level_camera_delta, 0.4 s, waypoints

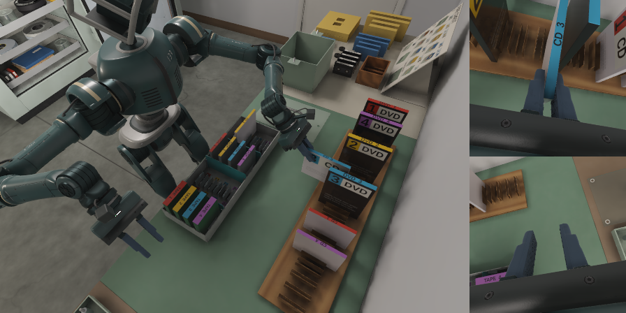R -229 599 217, 58 71 -41, -57 0 -82, 31. L 198 720 538, 58 70 -41, -57 -1 -82, 10. Base. Camera 892, -6 79 61, 100 7 0

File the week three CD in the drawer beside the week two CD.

R500500500500499500500 L457485550501528500490 B500500500
